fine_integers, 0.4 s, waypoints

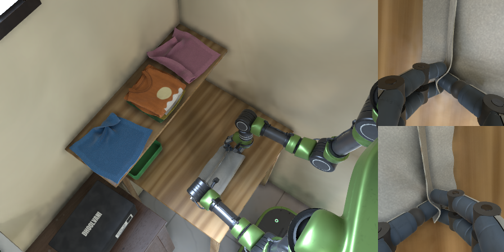R 519 -140 827, 45 26 -85, 88 0 47, 0, tips 0 -11 141, 12 -3 144, -12 -3 144. L 511 99 824, 46 -26 -85, -88 0 -47, 0, tips 0 5 143, 12 -3 146, -12 -3 146. Base. Camera 204 497 2493, 29 -34 -90, -81 -58 -4
51932,-13956,82729,19648,21084,7752,0,0,-1058,14146,1152,-284,14376,-1151,-318,14420,51134,9909,82402,-19678,20928,-7786,0,0,487,14347,1151,-281,14563,-1152,-267,14553,0,0,0

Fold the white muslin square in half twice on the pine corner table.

52621,-13962,82246,19655,21088,7745,0,0,1139,12950,1152,-2098,13260,-1152,-2151,13274,51870,9963,82031,-19664,20922,-7793,0,0,-2202,12570,1152,1983,13226,-1152,1918,13270,5,-2,0
